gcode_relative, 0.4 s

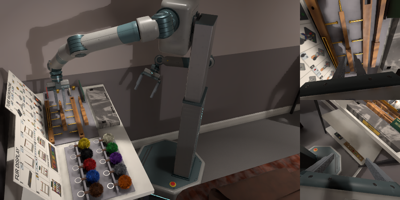R 261 -65 816, 24 55 -80, 96 -22 14, 128. L 645 374 861, -22 26 -94, -76 -65 0, 29. Base. Camera -277 1505 1828, 25 -80 -54, -94 -32 5

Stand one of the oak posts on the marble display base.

T2 G91 G1 X0.3 Y2.4 Z-17.4 A0.4 B0.2 C0.0 S29.5
